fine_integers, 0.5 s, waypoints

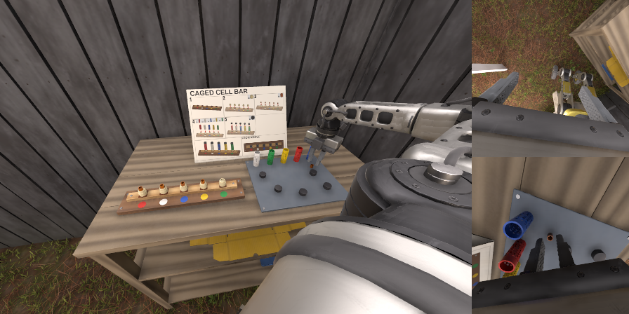R 234 -618 38, 0 0 -100, -100 3 0, 22. L 340 331 318, 0 0 -100, 0 -100 0, 110. Base. Head -44 38. Camera 102 -60 437, 57 -54 -62, -69 -72 0
23355,-61840,3755,-21843,22561,-24,2230,33987,33110,31843,31412,0,1,11000,0,0,0,-7661,6691

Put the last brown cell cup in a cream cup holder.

23416,-61788,2049,-21864,22567,-30,2230,33994,33099,31845,31411,0,-2,11000,-14,0,-1,-7636,6690
